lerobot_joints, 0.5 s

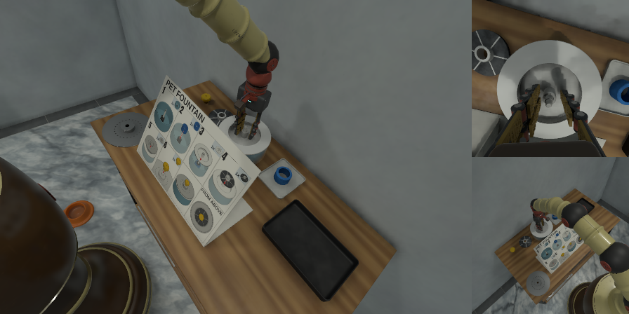R joints 23 55 20 56 0 49 -23, 727 -289 101, -1 0 -100, 0 -100 0, 38. Torso joints 327. Base. Camera 190 -510 687, 56 25 -79, 54 -83 12
{"j1.pos": 22.7, "j2.pos": 55.1, "j3.pos": 19.8, "j4.pos": 56.2, "j5.pos": 0.2, "j6.pos": 49.0, "j7.pos": -22.8, "grip.pos": 29, "t1.pos": 326.9, "forward.pos": 0.0, "left.pos": 0.0, "turn_left.pos": 0.0}

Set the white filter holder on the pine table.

{"j1.pos": 22.5, "j2.pos": 56.1, "j3.pos": 17.8, "j4.pos": 57.5, "j5.pos": -0.4, "j6.pos": 48.6, "j7.pos": -22.2, "grip.pos": 1, "t1.pos": 327.0, "forward.pos": 0.3, "left.pos": 0.0, "turn_left.pos": 0.0}
